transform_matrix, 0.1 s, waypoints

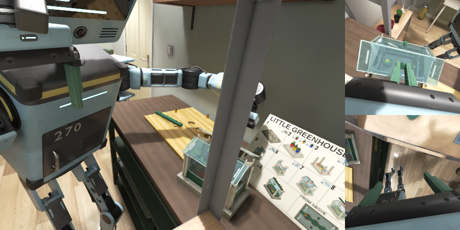R 367 -228 466, 0 0 -100, 0 -100 0, 110. L 564 289 223, -18 -68 -71, -97 25 1, 13. Base. Camera 657 -350 600, -43 79 -44, 86 50 7
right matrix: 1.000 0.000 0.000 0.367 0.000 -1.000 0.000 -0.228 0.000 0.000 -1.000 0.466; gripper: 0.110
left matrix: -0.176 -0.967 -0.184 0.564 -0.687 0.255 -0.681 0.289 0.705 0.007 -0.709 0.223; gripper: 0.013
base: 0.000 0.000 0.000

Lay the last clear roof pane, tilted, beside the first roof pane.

right matrix: 1.000 0.000 0.000 0.367 0.000 -1.000 0.000 -0.228 0.000 0.000 -1.000 0.467
left matrix: -0.176 -0.967 -0.183 0.563 -0.688 0.254 -0.680 0.290 0.704 0.006 -0.710 0.223; gripper: 0.000
